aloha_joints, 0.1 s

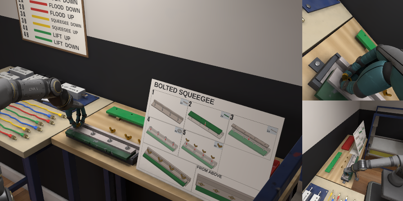R joints -64 19 -46 98 -2 34 26, 525 181 56, 0 0 -100, 100 -1 0, 6, tips 13 29 104, 18 47 106, 3 48 105. Torso joints 443. Base. Camera -318 -797 784, 71 54 -45, 59 -80 -2
[-1.119, 0.328, -0.803, 1.714, -0.035, 0.595, 0.454, 0.07, 0.013, 0.029, 0.104, 0.018, 0.047, 0.106, 0.003, 0.048, 0.105, 0.443, 0.000, 0.000, 0.000]

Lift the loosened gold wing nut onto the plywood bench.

[-1.119, 0.328, -0.804, 1.714, -0.035, 0.595, 0.454, 0.00, 0.014, 0.039, 0.101, 0.017, 0.040, 0.102, 0.003, 0.045, 0.104, 0.443, 0.000, 0.000, 0.000]
